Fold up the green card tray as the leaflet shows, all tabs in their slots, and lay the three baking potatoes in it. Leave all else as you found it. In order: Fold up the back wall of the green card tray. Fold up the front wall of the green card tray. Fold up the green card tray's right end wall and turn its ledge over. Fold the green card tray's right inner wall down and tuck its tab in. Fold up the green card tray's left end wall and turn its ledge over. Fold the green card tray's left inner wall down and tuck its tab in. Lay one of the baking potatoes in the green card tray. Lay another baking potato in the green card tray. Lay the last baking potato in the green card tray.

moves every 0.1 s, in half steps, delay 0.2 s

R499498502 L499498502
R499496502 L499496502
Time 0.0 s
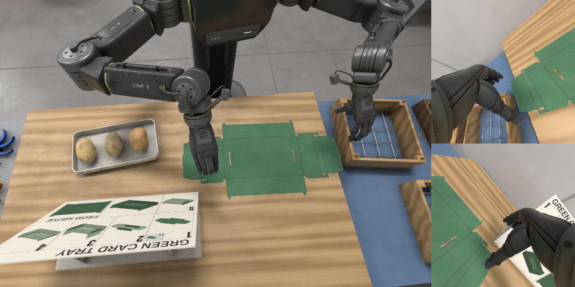C568 R499646301500600500527500404081t513490603i518589604m503589605r489590602l476588586e421615348 L603654329500600500473500596080t513510603i518411604m503410605r489410602l476412586e637627414

R499488502e501490498 L499488502e500490497
R500476503e501476498 L499476502e500476497
R500460503e501462498 L499460502e498462499
R500448503e501450498 L500448503e498450499
R499436502e501440498 L500436503e500442497
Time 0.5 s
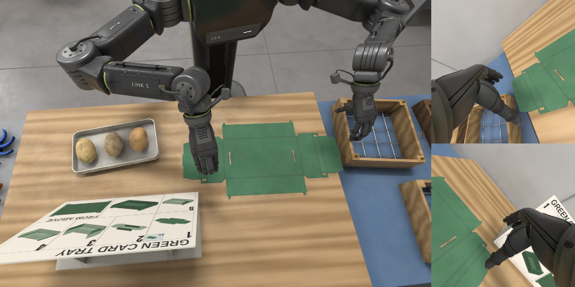C568 R499643301500600500527500404081t513490603i518589604m503589605r489590602l476588586e421612348 L603651329500600500473500596080t513510603i518411604m503410605r489410602l476412586e637624414

R499428502e503436500 L500428503e498436496
R499434502e503442500 L499432502e498442496
R499442502e504450498 L499442502e498448496
R499446502e501450498 L499446502e500450497
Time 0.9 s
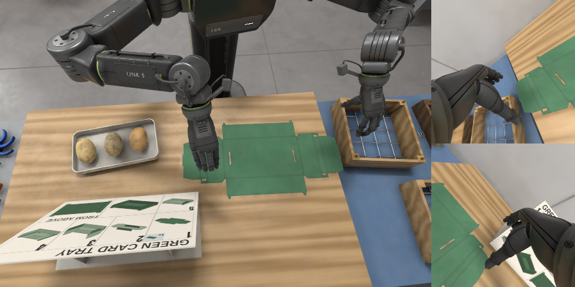C568 R499633301500600500527500404081t513490603i518589604m503589605r489590602l476588586e421602348 L603641329500600500473500596080t513510603i518411604m503410605r489410602l476412586e637615414

R499448502e501448498 L499448502e498448499
R500444503e501444498 L499444502e498446499
R499440504e501442498 L498438503e500442497
R500438503e501440498 L499438502e500440497
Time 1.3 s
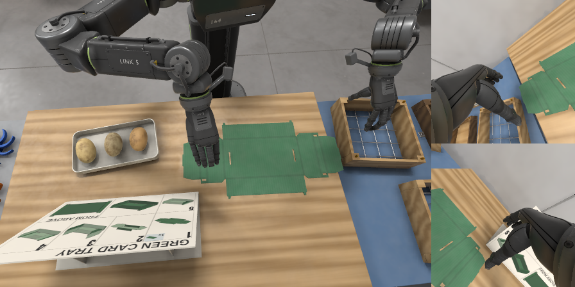C568 R499625301500600500527500404081t513490603i518589604m503589605r489590602l476588586e421594348 L603633329500600500473500596080t513510603i518411604m503410605r489410602l476412586e637606414

R499438502e501442498 L500438503e500440497
R499440502e501442498 L500442503e498442499
R499440502e501442498 L500440503e498442499
R499440502e501442498 L499440502e500442497
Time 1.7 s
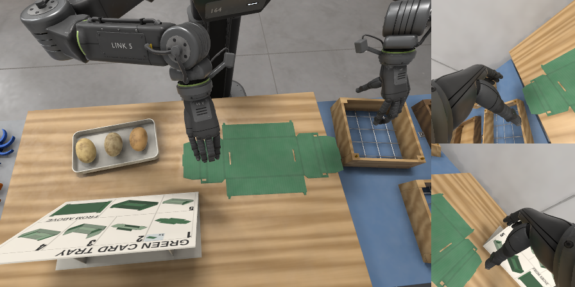C568 R499615301500600500527500404081t513490603i518589604m503589605r489590602l476588586e421584348 L603624329500600500473500596080t513510603i518411604m503410605r489410602l476412586e637597414

R499440502e501442498 L499440502e500442497
R499440502e501442498 L499440502e500442497
R499442502e501442498 L499442502e500442497
R500448503e500444500 L498448503e500444500
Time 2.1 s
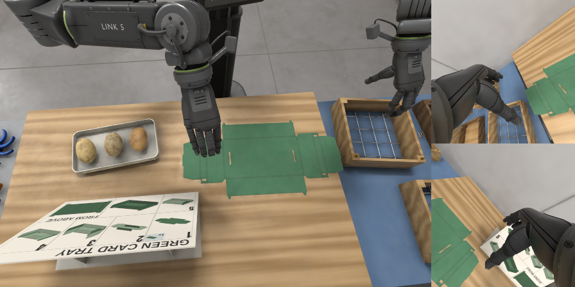C568 R499606301500600500527500404081t513490603i518589604m503589605r489590602l476588586e421575348 L603614329500600500473500596080t513510603i518411604m503410605r489410602l476412586e637587414

R499460504e500452500 L498460503e500452500
R499474504e500468500 L500472503e500468500
hold
R499494502
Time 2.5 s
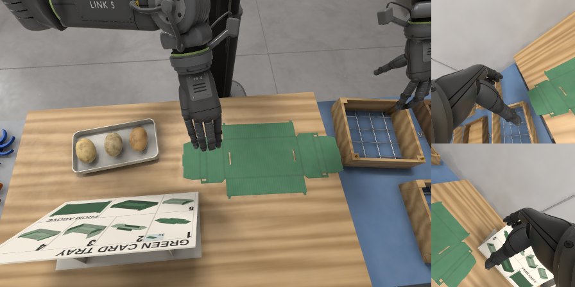C568 R499598301500600500527500404081t513490603i518589604m503589605r489590602l476588586e421567348 L603607329500600500473500596080t513510603i518411604m503410605r489410602l476412586e637579414

L499496502
R499496502
hold
hold
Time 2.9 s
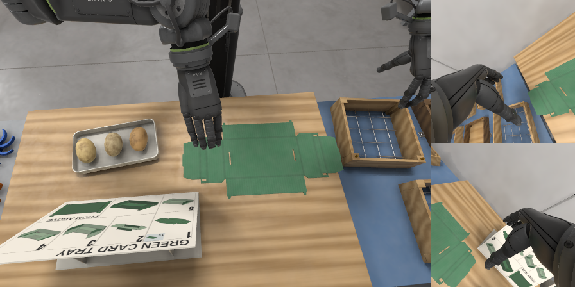C568 R499597301500600500527500404081t513490603i518589604m503589605r489590602l476588586e421566348 L603606329500600500473500596080t513510603i518411604m503410605r489410602l476412586e637578414

hold
B503503497
B512511488
B524521476
B533529467
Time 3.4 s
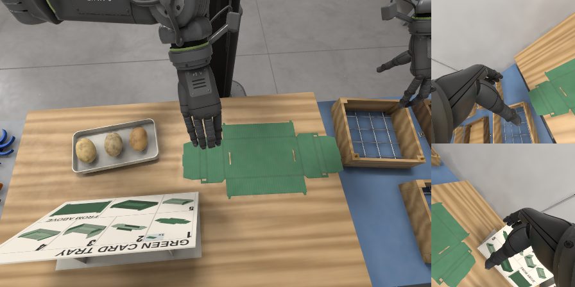C568 R499597301500600500526500404081t513490603i518589604m503589605r489590602l476588586e422566348 L603605328500600500474500596080t513510603i518411604m503410605r489410602l476412586e639578410

B537533464
B535531466
B527524473
B515514485
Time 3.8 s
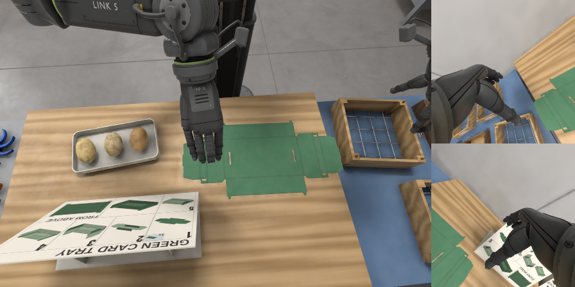C568 R502598291500600501517501401081t513490603i518589604m503589605r489590602l476588586e430566346 L608606307500600501483499599080t513510603i518411604m503410605r489410602l476412586e651578386

hold
hold
hold
hold
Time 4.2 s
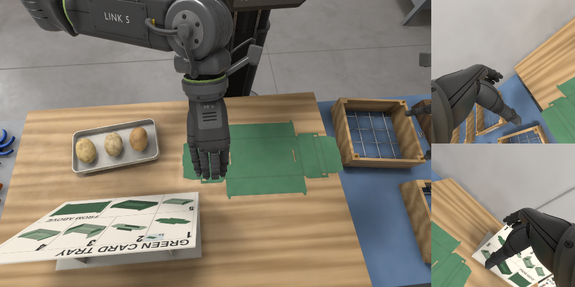C568 R502597288500600500513500401081t513490603i518589604m503589605r489590602l476588586e431566346 L609605300500600500487500599080t513510603i518411604m503410605r489410602l476412586e655578380

hold
hold
hold
hold
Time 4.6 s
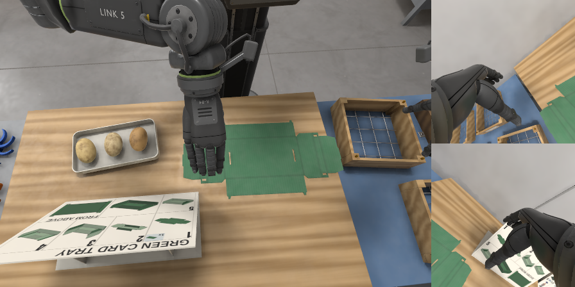C568 R502597288500600500513500401081t513490603i518589604m503589605r489590602l476588586e431566345 L609606300500600500487500599080t513510603i518411604m503410605r489410602l476412586e654578380

hold
hold
hold
hold
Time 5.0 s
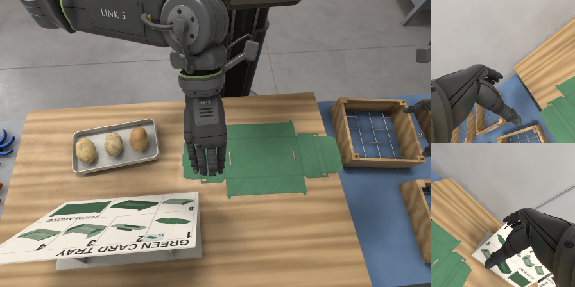C568 R502597288500600500513500401081t513490603i518589604m503589605r489590602l476588586e431566345 L608605301500600500487500599080t513510603i518411604m503410605r489410602l476412586e654578380

Li499500500m500506500r500501500
Li498500500m500528495r500517501l501507503
Li496500500m501547477r501544489l503531505
Li496500500m502543464r502553464l506551489
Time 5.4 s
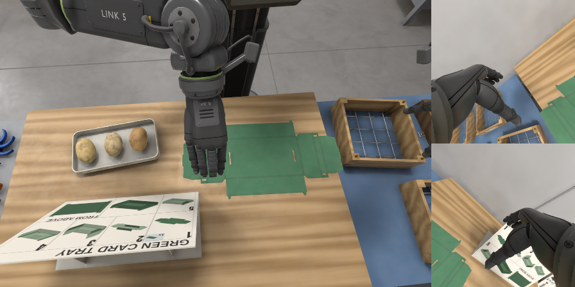C568 R502597288500600500513500401081t513490603i518589604m503589605r489590602l476588586e431566345 L609605300500600500487500599080t513510603i517411604m503414605r490411602l476412586e654578380

Lm503524467r502537457l505546464
Lr501514468l505523460
Lm500502493l501503475
Lm500501495r500500497l500500494
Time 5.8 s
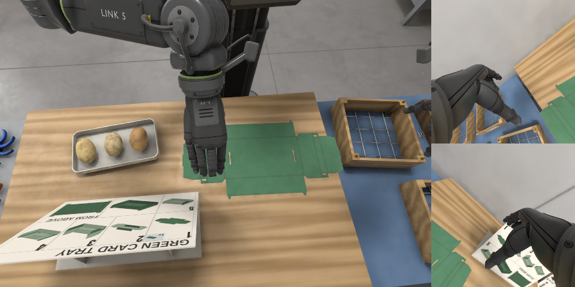C568 R502597288500600500513500401081t513490603i518589604m503589605r489590602l476588586e431566345 L609605300500600500487500599061t513511603i513412604m505462569r491466565l483467566e654578380

Lr500500498l500500498
Ri499500500m500494500r500499500
Ri497500500m500472495r500483501l501493503 Lr500500498
Ri496500500m501453477r501456489l503469505
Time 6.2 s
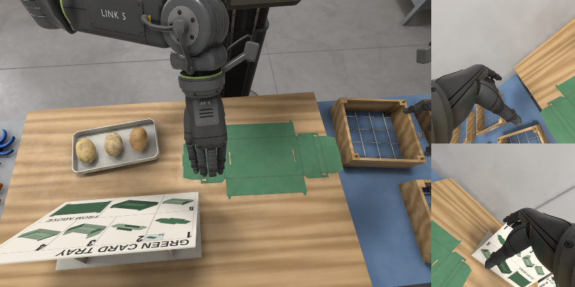C568 R502597288500600500513500401081t513490603i518589604m503588605r489590602l476588586e431566345 L608605301500600500487500599060t513511603i513412604m505464563r491467558l482467551e654578380

Ri496500500m502457463r502447464l506449489 Lr500500499
Rm502476467r502464455l505454464
Rm501492481r501486468l504477460 Lr500499499
Rl501497475
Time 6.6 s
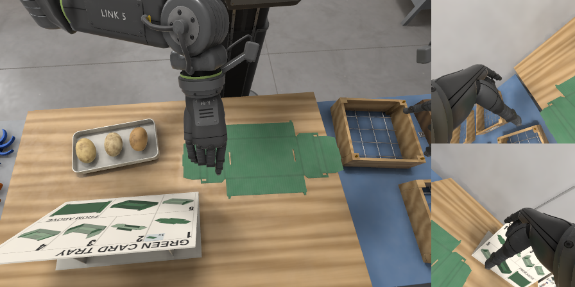C568 R502597288500600500513500401062t513490603i513588604m505540577r491538580l479544585e431566345 L608605300500600500487500599060t513511603i513412604m505464563r491467557l482467550e654578380

Rm500499495r500500498l500500494
R500500503t500502501i500497501r500501496l500500498 L498500503
R504510501t500508501i500492499e504496498 L484512508e498498499
R510524500t500510498i500488493e506490495 L468526513e497492490
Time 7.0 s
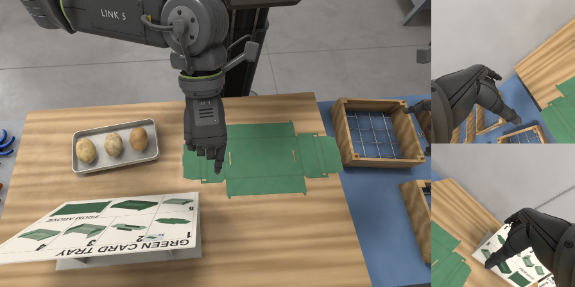C568 R502597288500600500513500401060t513489603i513588604m505536564r491533559l482532552e431566345 L608605300500600500487500599060t513511603i513412604m505464563r492466556l482467550e654578380

R517538498t500512494i500488489e512488491 L447544521498506499500e496486489
R524550495i500490488e517488488 L431560526500512497500e490490483
R528564493500498500500i501490492e523488482 L417576531498522496500e488508479
R533572492502496501500i501490496e530496477 L408586534498532493500e482522471
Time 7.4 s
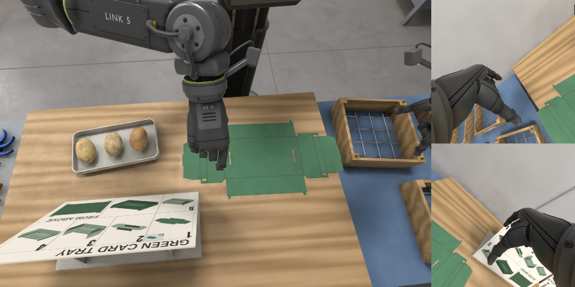C568 R504601288500600500513500401038t514504602i513572597m505536563r491534555l482533550e433564344 L603610302500600500488500599060t513511603i513412604m505464563r492466556l482467550e654577379

R539580491504496501500t499495490i501491499e533510472 L408588534498540493500
R542584491504494501500t499500488i500495500e538522469 L412586531498546493500
R544588491504494501500t500508491 L418580529496548492500
R546588492504492501500t500511494i500499500 L427576528496548492500
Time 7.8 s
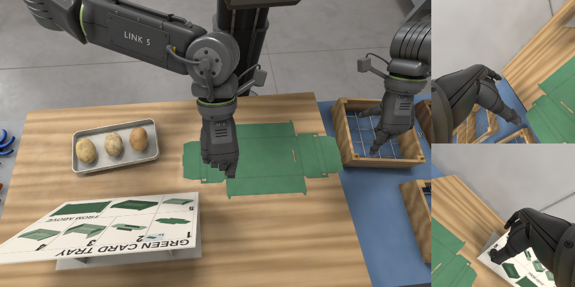C568 R509613286499600502515502401030t513505598i514560591m505536563r491534555l482533550e438565341 L589624307504600498506501600060t513511603i513412604m505464563r492466556l482467550e651581374

R548588493504492501500t501510497 L435570524496548492500
R549588494504492501500t500503499i501497499 L442566521496548492500
R551586495506490502500t500506498i502490496m500500498r500500498l501500498 L450562517496548492500
R552586497506490502500t500501500i500501500m500501500r501500500l501500500 L454558515496548492500
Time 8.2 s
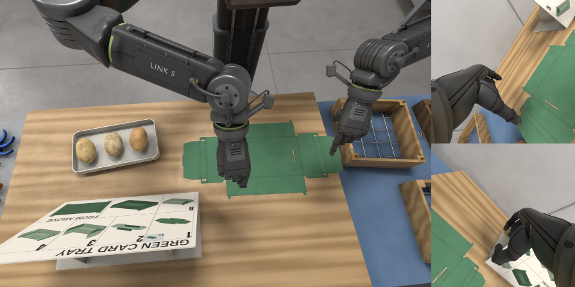C568 R517628284498600505519505402018t514516591i514559591m505536563r491534555l482533550e445571335 L577636311508600495532502595060t513511603i513412604m505464563r492466556l482467550e648586371

R552586497506488502500t500502500i499502501r500500501 L459556515494548491500
R552586497509488502500i499506502m500500501r500500501l500500501 L462554514494548491500
R552586497509488502500 L465552514496548492500
R554584498509488502500 L467550511496548492500
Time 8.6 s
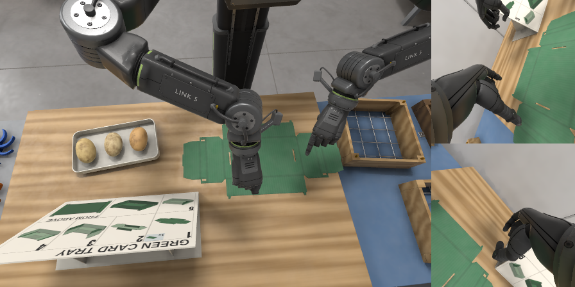C568 R525642283497600509524509404015t513519590i514557591m505537562r492534556l483533550e454578331 L570646313512599490556502583060t513511603i513412604m505464563r492466556l482467550e645590369

R554584498509486502500 L470548510496548492500
R553582499509486502500 L473548510496548492500e481500478
R548578499509486502500 L476548509494548491500
R544574501508488503500 L477546508494548491500
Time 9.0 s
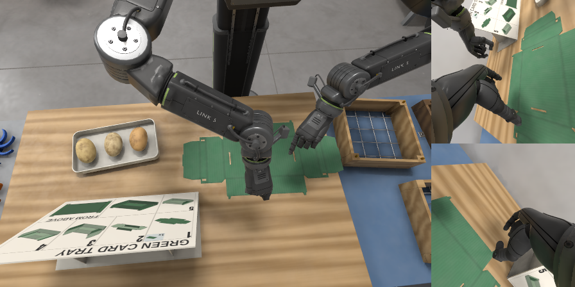C568 R534656283494599515531516406016t513519590i514559591m505536562r492534556l482533550e464586329 L565654314513598484576500565060t513511603i513412604m505464563r492466556l482467550e643592367

R539566501508488503500 L480546507496548489500
R533562502506488502500e556534502 L482548507497548490500
R526556502506490502500e553530502 L485550506497548490500
R519550502504492501500 L486552505497548490500
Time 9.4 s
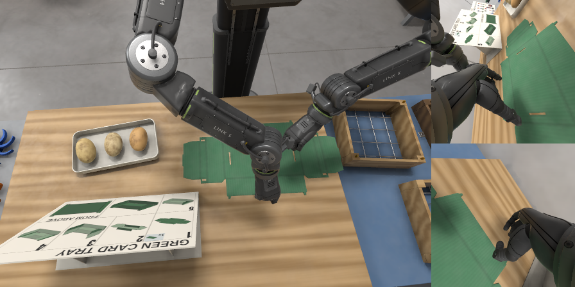C568 R541668283491598519537521410016t513519590i514559591m505536562r492534556l482533550e474593329 L562662315513597478591497542060t513511603i513412604m505464563r492466556l482467550e639591363

R513544502504494501500 L486552505496544492500
R509538502 L490552503496536492500
R505532504 L493546502496524495500
R503524502 L495538504
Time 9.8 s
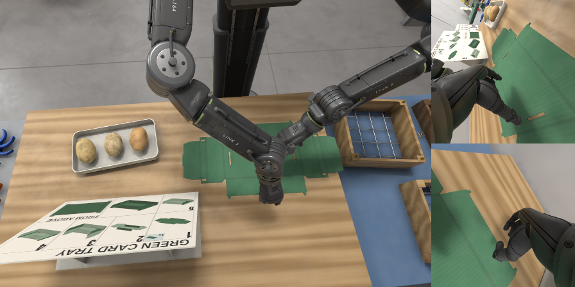C568 R544677282489597522541525412016t513519590i514559591m505536562r492534556l482533550e480597329 L559672315512596473599492515060t513511603i513412604m505464563r492466556l482467550e634590358

L498524503
L499514504500502500500
hold
hold
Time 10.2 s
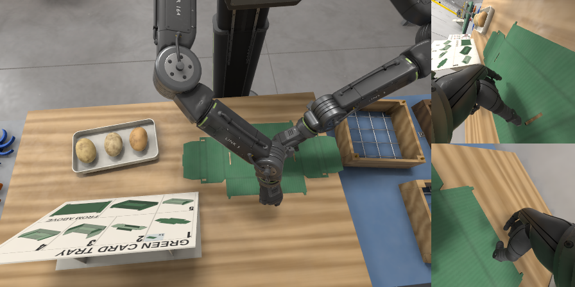C568 R545680282489597522542525413016t513519590i514559591m505536562r492534556l482533550e481599330 L559676315511595471599491510060t513511603i513412604m505464563r492466556l482467550e632592357

L499498502
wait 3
R499498504 L498498503
hold
R496496505
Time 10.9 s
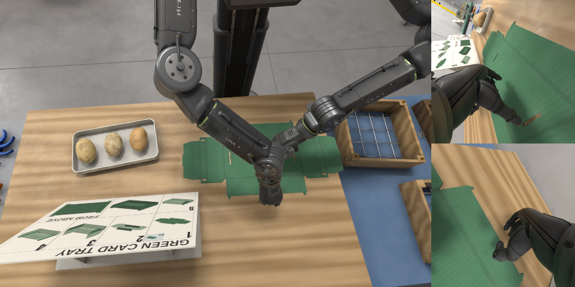C568 R545680283489597522542524412016t513519590i514559591m505536562r492534556l482533550e481599330 L559677315511595471599491509060t513511603i513412604m505464563r492466556l482467550e632592357

R498496503 L498498503
hold
hold
R500520500495500496500 L500522503
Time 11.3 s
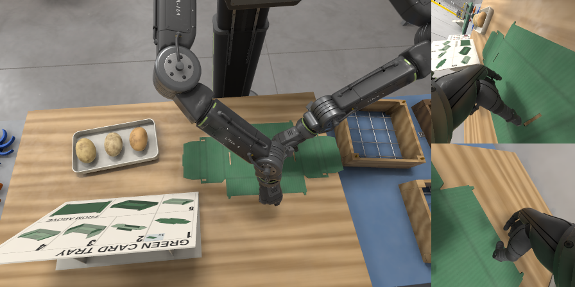C568 R545680283489597522542524412016t513519590i514559591m505536562r492534556l482533550e481599330 L559677315511595472599491510060t513511603i513412604m505464563r492466556l482467550e632592357

R500540497489500494500 L500546503
R498548499488500493500 L500556503
R499542502 L498550503
R498526509494500498500 L498540503
R499514514 L500534503
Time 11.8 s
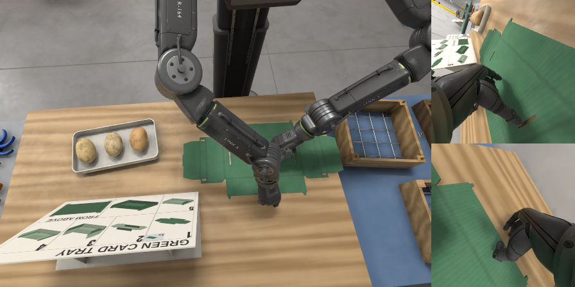C568 R545685282492598518542519411016t513519590i514559591m505536562r492534556l482533550e482603332 L559683315511595472599491510060t513511603i513412604m505464563r492466556l482467550e630596357

R498506516 L502532501
R498504513
Li505500501
Li506501501
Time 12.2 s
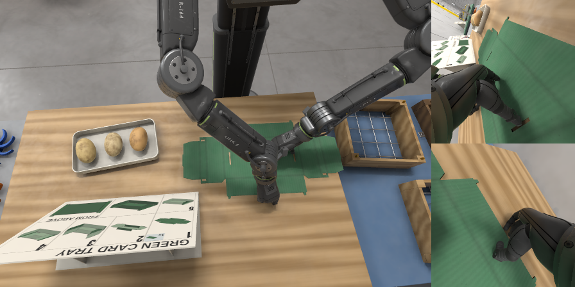C568 R545687284492599515542517411016t513519590i514560591m505536562r492534556l482533550e481604332 L559685316507595470599495509061t513511603i508410603m505464563r492466556l482467550e630597357

Ri500497500 Li507501501
Li508502502
R496504502
Ri501496500 Li509503502
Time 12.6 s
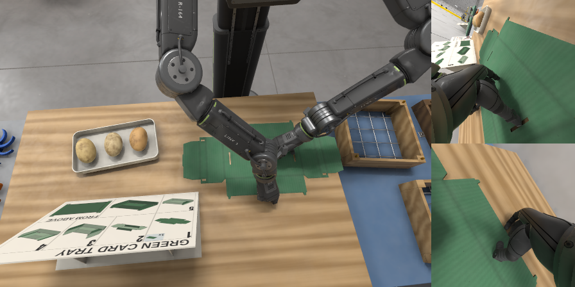C568 R545687285492599515542517411017t513519590i514561591m505536562r492534556l482533550e481604332 L559685316506595470600497509062t513511603i508409602m505464563r492466556l482467550e630597358

R496502502i501495501 Li510504502
R496498502 Li511504503
R496492502504500501500i501494500 Lt500499500i511505503
R496490502506500502500e502486494 Li512506503
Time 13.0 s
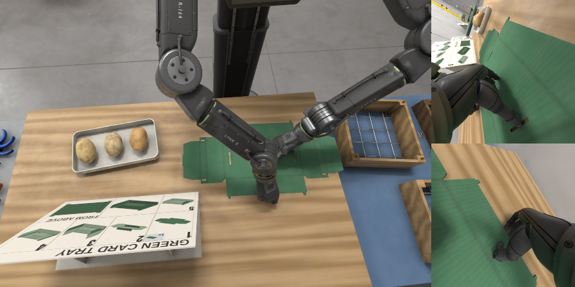C568 R545687285493599515542517411017t513519590i514561592m505536562r492534556l482533550e480604332 L559685315506595470600497509062t513511603i509409602m505464563r492466556l482467550e630597358

R496486502506500502500i501493498 Li512506503
R496486499506500502500i501492498 Lt499498501
R498490496506500502500 Li512507504
R498494489i501492497 Li512508504
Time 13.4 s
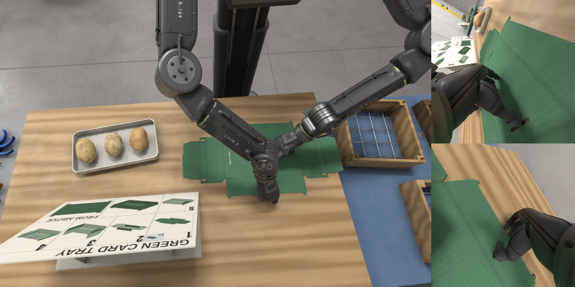C568 R545685285491598518542520411017t513519590i514562593m505536562r492534556l482533550e481602331 L559685315505595470600497510062t513511603i510409603m505464563r492466556l482467550e630597358

R498500483500498500500i501492496 Li513508504
R498512483497498498500i500501499
R498522489494500498500i499504501 Li513508503
R499520502498500499500
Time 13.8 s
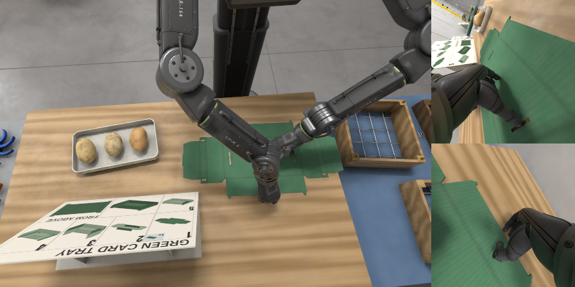C568 R545685283491598519542521412013t513519590i515554590m505536562r492534556l482533550e482603331 L559685315506595470599497510061t512511603i511410603m505464563r492466556l482467550e630598358

R496512512i500503501 Li513508503
R496504522 L500526500
R495504526 L501526496t501499500
R496504522 Li513507503
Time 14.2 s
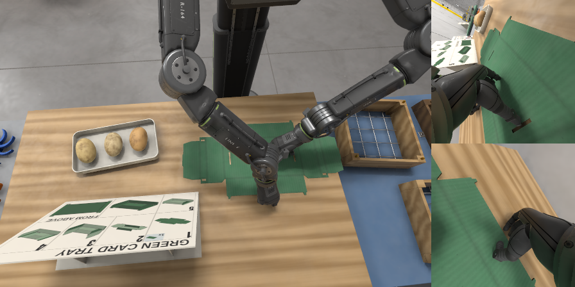C568 R545687283492598518542520412015t513519590i514558591m505536562r492534556l482533550e482604332 L558685315505595470599497510060t512510603i512411604m505464563r492466556l482467550e630598358

R496504515503500502500i500498500 Lt500501500
R498500509512500507500
R499494504524500511500i501493500
R499492504532500514500 Li510507502
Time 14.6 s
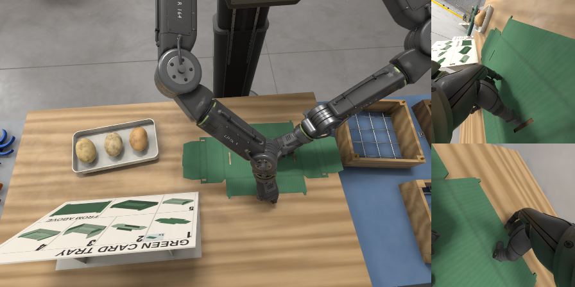C568 R544687286491598518542520411018t513519590i513564592m505536562r492534556l482533550e481603332 L558685314505595470599498510060t513510603i515411604m505464563r492466556l482467550e630597357

R500490503534498515500i501491499 Li509507503
R499490504532498514500i502489498
R500490507529498512500i502488497
R498490509521500508500i502486497 Li508508503
